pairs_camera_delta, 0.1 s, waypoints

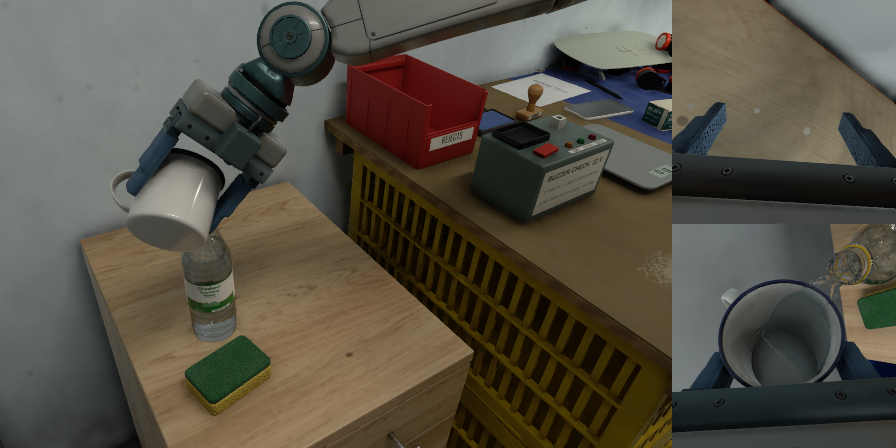R -172 -23 554, -64 75 16, 66 44 61, 81. L 249 394 -310, -41 86 30, -84 -49 25, 110. Camera 569, 5 -82 -58

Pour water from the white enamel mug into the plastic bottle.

R: position x=+0 y=-3 z=+1 rotation rx=-3.3 ry=-0.4 rz=+0.2 grip=-10 | L: position x=+0 y=+0 z=+0 rotation rx=+0.0 ry=-0.1 rz=+0.1
